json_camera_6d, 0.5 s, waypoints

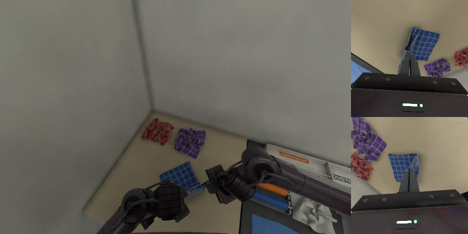R 135 261 577, -16 40 90, 37 87 -32, 2. L 5 301 542, 11 46 88, -54 -72 44, 2. Base. Head 0 49. Camera 1593, 0 -66 -75
{"right": {"position": [0.135, 0.261, 0.577], "rotation": [0.915, -0.283, 0.287, 0.371, 0.870, -0.325], "gripper": 0.002}, "left": {"position": [0.005, 0.301, 0.542], "rotation": [-0.834, 0.523, -0.172, -0.540, -0.716, 0.442], "gripper": 0.002}, "base": [0.000, 0.000, 0.000], "head": [0.001, 0.849]}

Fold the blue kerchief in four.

{"right": {"position": [0.135, 0.248, 0.562], "rotation": [0.915, -0.283, 0.286, 0.371, 0.870, -0.325], "gripper": 0.003}, "left": {"position": [0.005, 0.289, 0.528], "rotation": [-0.834, 0.524, -0.173, -0.541, -0.716, 0.442], "gripper": 0.004}, "base": [0.000, 0.000, 0.000], "head": [0.001, 0.849]}
